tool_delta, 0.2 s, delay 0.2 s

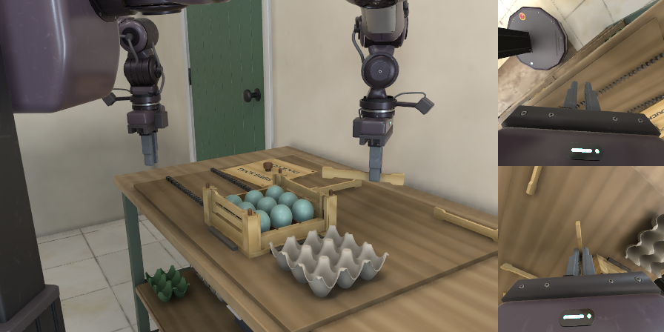R 246 283 890, 0 100 1, -41 1 -91, 5. L -242 279 1055, 0 100 0, 22 0 97, 13. Base. Camera 416, -1 28 96, 100 3 0

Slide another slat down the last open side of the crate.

R409571486500499420495 L500501500 B500500500
